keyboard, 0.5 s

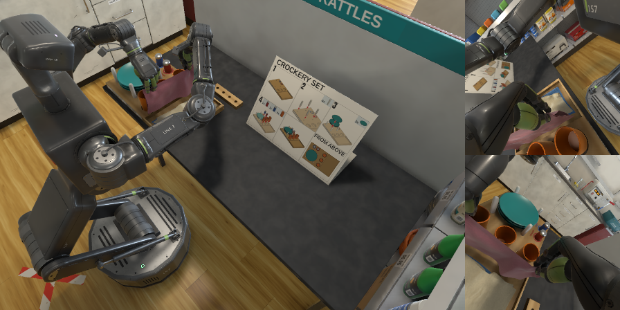R -187 793 1000, 4 100 3, -69 1 72, 0, tips 15 40 125, 25 51 126, 6 53 125, -10 43 56, -22 42 51. L -326 792 861, 0 100 0, -70 0 71, 0, tips 14 -36 126, 24 -49 125, 5 -49 126, -10 -43 56, -22 -42 51. Base. Camera 1753, 0 82 57, 100 0 0

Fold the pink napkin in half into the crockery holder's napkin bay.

R> d1 f1 s1 L> f2 s1 e1
